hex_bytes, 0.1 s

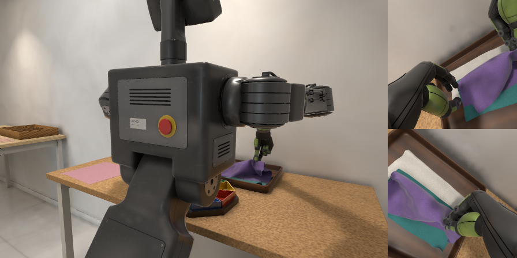R 286 287 1017, -27 91 -32, 47 41 78, 0, tips 14 42 125, 23 47 125, 7 51 128, -10 43 56, -22 42 51. L 126 283 1076, 16 99 3, -53 11 -84, 18, tips 16 -32 123, 23 -65 124, 6 -66 124, -10 -40 65, -21 -39 58. Base. Camera 386, 0 14 99, 100 -1 0

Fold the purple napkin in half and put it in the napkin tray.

800800800800800800FFF80080080080080080080080080080080080080080080080B7808437F782E80AB4B800800800800800800800800800800800800800800800800800800
